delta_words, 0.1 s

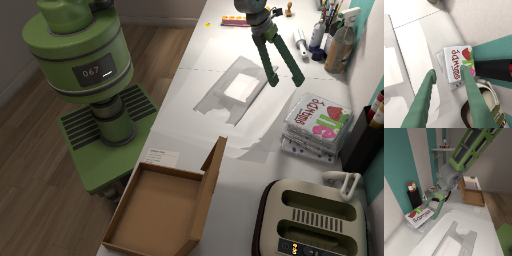R 280 691 812, 44 88 -16, 68 -44 -59, 80. Camera 886, -7 75 66, 100 9 0

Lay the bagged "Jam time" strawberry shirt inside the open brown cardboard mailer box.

R right 32 down 42 near 16 tipnear 4 cw 1 tipleft 3
